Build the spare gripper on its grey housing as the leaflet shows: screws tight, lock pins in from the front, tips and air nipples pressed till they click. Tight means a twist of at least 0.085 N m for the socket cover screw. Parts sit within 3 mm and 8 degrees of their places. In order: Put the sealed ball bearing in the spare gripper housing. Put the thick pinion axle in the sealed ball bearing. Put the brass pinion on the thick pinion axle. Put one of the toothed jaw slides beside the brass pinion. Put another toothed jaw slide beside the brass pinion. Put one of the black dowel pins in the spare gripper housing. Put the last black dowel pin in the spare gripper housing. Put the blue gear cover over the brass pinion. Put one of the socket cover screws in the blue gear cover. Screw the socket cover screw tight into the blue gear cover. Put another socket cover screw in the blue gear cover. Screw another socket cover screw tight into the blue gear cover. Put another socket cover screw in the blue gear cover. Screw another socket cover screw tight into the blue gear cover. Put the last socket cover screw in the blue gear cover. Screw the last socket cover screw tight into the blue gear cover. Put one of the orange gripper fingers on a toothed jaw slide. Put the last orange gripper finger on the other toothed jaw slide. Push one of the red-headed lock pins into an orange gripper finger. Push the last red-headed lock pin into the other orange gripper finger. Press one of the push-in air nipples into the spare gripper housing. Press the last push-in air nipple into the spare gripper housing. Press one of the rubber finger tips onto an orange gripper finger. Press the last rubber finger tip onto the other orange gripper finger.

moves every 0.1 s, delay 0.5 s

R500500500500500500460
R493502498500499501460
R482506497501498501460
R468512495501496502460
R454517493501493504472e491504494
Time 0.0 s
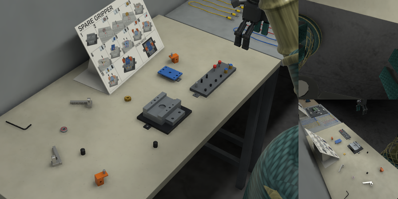C539 R590711589499600500566501575112e567602483

R447520492501492505500e496501496
R445522491502492505500e508495500
R444521491502492505500
R444521491501492505500
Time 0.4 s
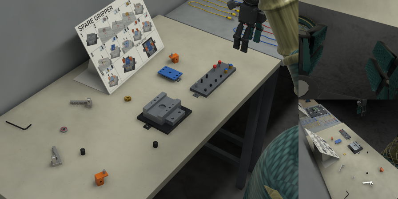C539 R587713589498600500565501576072e567602482

R442522491501492506500
R442522492502492506500e492506505
R444521491502492506500e489509506
R444521491501492506500e489509508
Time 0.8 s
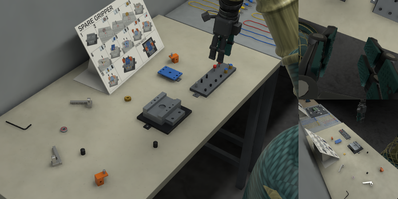C539 R562723585492600502554503584045e565603481

R443522491501492506500e495506515
R444523492502492505500e503504523
R444521492502492506500e500506522
R444521491502492506500
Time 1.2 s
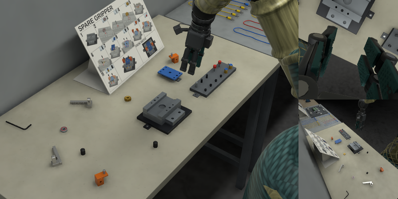C539 R537732581485599502543505590045e562605483

R443522491502492505500
R442522491502492506500
R443522492501492506500e484519517
R444521492501492506500e481522516
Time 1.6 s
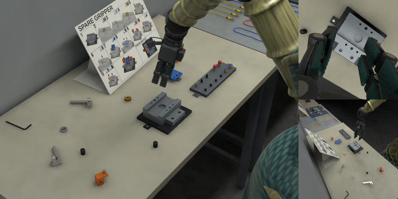C539 R515741577479598502533505594045e558609488

R443522491502492506500e481523516
R442522491502492506500
R443522492502492505500
R444521493502492505500
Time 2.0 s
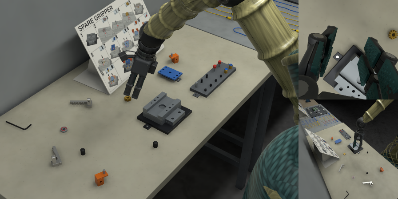C539 R487752572470595501520505598045e552615495

R444521492502492506500e480530515
R443522491501492506500e478533513
R446522492501492506500e479534512
R451520493502493505500e482533511
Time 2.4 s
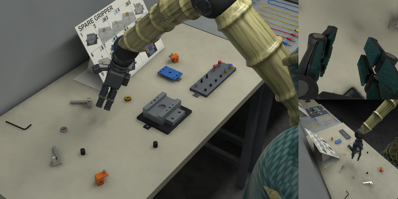C539 R461761568464593498507504600045e542626501

R463517494502495504500e487527509
R478514496501497503500e491519507
R489510499
R496506501
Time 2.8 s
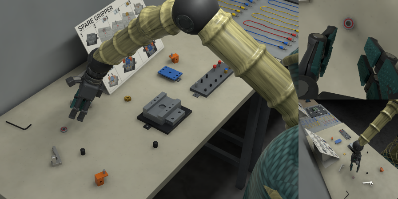C539 R440770565458591496496503600045e532640506

R499503501500500501500
R501501500
hold
hold
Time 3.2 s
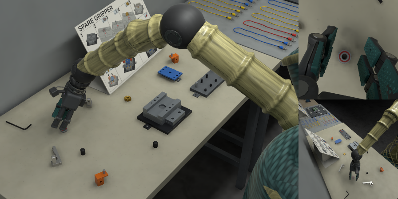C539 R423778562455589494488501599045e525652509

R500501500
R500504500
R500508500
R500510500
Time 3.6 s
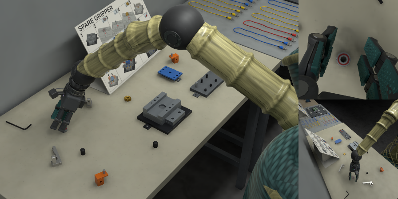C539 R422780562454588493487501599045e525654510

R500509500
R500505500
hold
hold
R500499499501500500460
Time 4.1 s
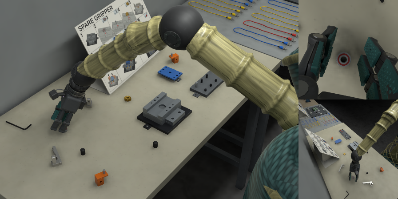C539 R422781562454588494487501599045e524655511

R500500499501500500460
R500500500500500500460
R500500500500500500469
hold
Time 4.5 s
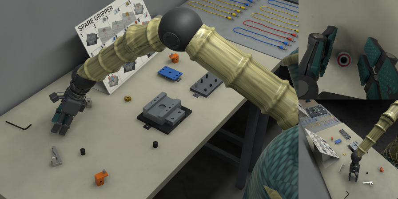C539 R422784562454588493487501599045e524657512

hold
hold
hold
R500494500
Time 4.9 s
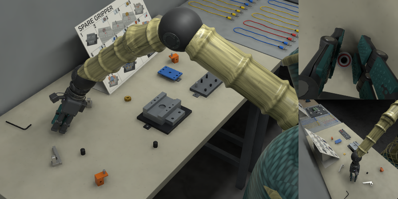C539 R422784562454588494487500599024e524656512

R501489500
R505483501500501500500
R513481503500503500500e508482495
R530483508500507500500e516473497
R547488512500512500500e524468502
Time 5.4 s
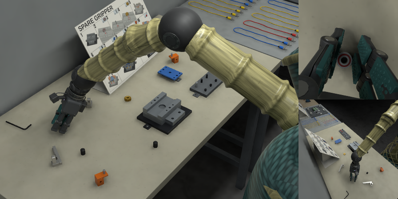C539 R422784562454588494487500599024e524656512

R556490514499514500500e529467506
R559491515499514500500e530468507
R558491515500514499500e531470507
R558491515500514499500e531473506
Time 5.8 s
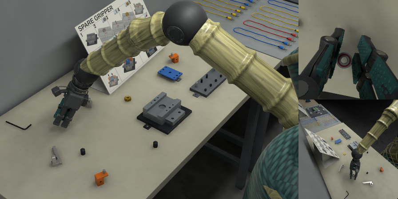C539 R427777563453588496491500600024e526651510

R559491515500514499500e532475506
R558492515500515499500e533476508
R558492515500515499500e533478508
R559492515500514499500e535479507
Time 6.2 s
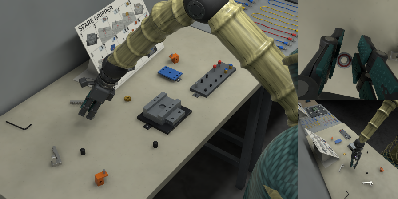C539 R451772570452588506512500599024e539636513

R559492515500514499500e535482507
R558492515500514499500e536483507
R553495514499514500500e535487509
R546500512500512500500
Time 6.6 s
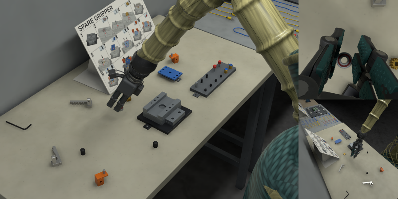C539 R473769576455588515531500595024e555624518

R529508508500507499500
R513513504500504499500
R503512501
R500507500
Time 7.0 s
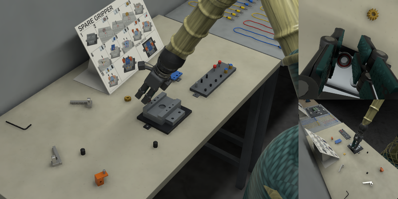C539 R502765584459588525553500585024e573616524

hold
hold
hold
hold
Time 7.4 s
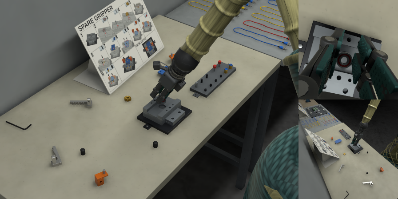C539 R513768587462588528561501579024e585616532

hold
R501504499501499502500
R500505499503499504500
R501505501504500506500
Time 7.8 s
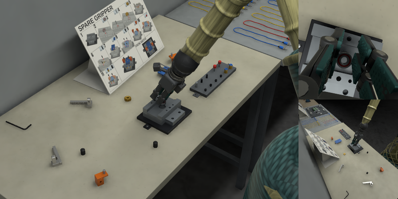C539 R513770587463588529561500579024e587617535

R501505501504500506500
R499504500504500506500e539527534
R498502499503500504500e525520522
R500502498502500502500
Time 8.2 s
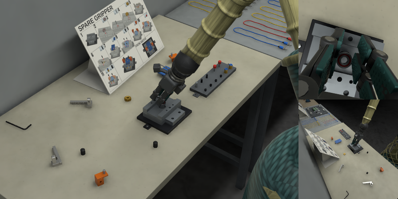C539 R513771586461587530561500579024e590619538

R502502499
R501502499499500500500
R500501499498500498500
R500501499496500495500
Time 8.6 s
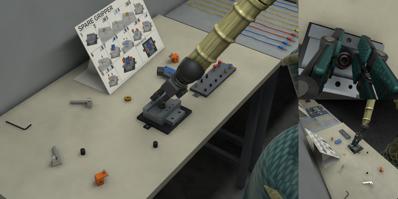C539 R513773587454582535561500579024e611630556

R499502500495500493500e454475468
R498502500495500492500e444476461
R498501500497500495500
R498501500499500498500
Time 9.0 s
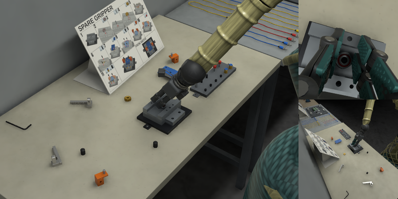C539 R514774587454581535561501579024e615633560

R500500501
hold
hold
hold
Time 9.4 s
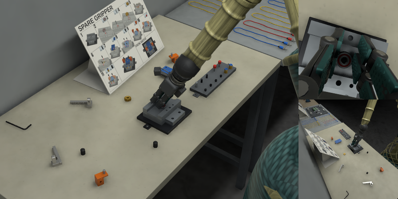C539 R513775587462588529561501579024e597624547

R500500500500500500510
R500500500500500500508
hold
hold
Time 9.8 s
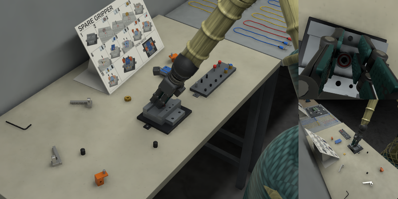C539 R513775587462588528561501579024e592622543

hold
hold
R500496500
R500490500500500500496
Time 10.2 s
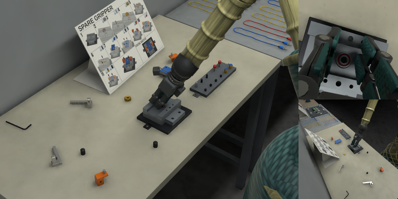C539 R513775587462588528561501579032e591622543

R502484502
R507482507499500499500
R517489518497500496500e449488453
R525497528496500494500e447501463
R532502536495500493500e454511478
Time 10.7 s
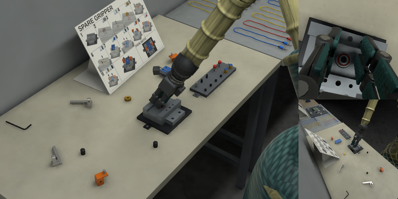C539 R513774587462588528561501579032e591621542

R538503542494500492500e461518492
R540503544494500492500e470522504
R539504543495501492500e477525513
R537505540495501492500e484525517
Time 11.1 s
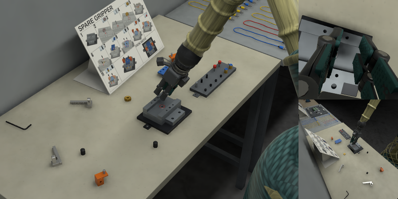C539 R518768593465590525560501580028e578615527

R534506536495500493500e489524520
R525508527497500494500e493521519
R513511515499500497500e497514514
R506510505500500499500e498510508
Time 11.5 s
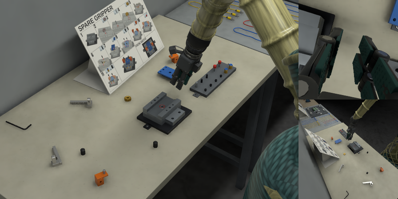C539 R535769611476596517561501580028e562622523

R502506501e499505504
R500503499e499502502
Re500500501
hold
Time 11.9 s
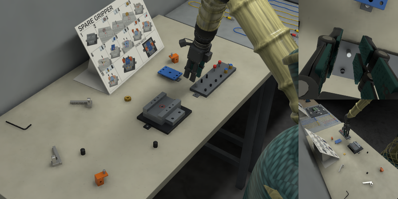C539 R547773626485598510561501579028e557632531

R500500500
hold
R500503500
R500507499
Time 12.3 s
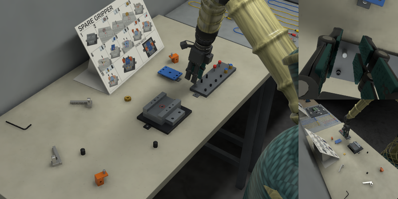C539 R548775626485598510561501579028e557635534

R500510499
R500511500
R500508500
hold
hold
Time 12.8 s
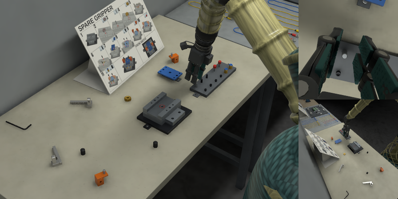C539 R548776626485598511561501579028e557635534

R500499499500500499472
hold
hold
hold
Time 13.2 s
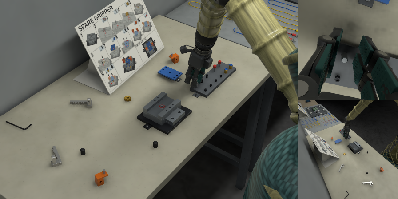C539 R548780627485598511561501579028e557637537

hold
hold
R500495499
R499489499
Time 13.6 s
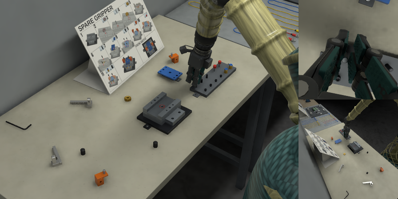C539 R548780626486598511561500579009e556638536

R496482496
R491479491
R479480478500500500500e487488473
R467484465e480488463
R461486458e477489458
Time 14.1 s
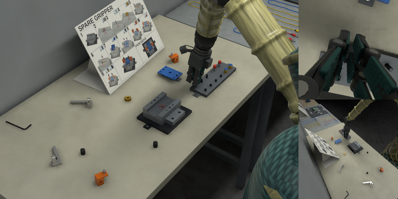C539 R548780626486598511561500579008e557637536

R459487456e477491456
R459487456e479492455
R461489457e487490462
R463493461e497488473
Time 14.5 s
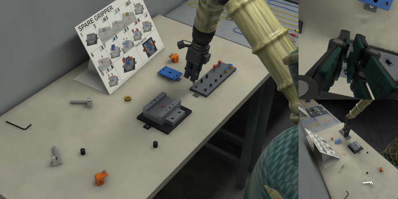C539 R544772621486598511561500579008e554632528

R469500466e504489486
R480508479e504496498
R491513492
R497512498
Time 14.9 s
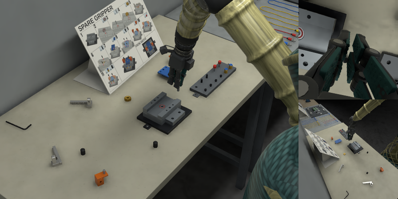C539 R528767605486598511561500579008e544628508

R500507500
hold
hold
hold
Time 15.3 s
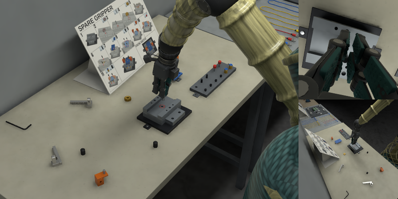C539 R514765588486598511561500579008e544624500

hold
R500504500
R500507499501500499500
R500507500
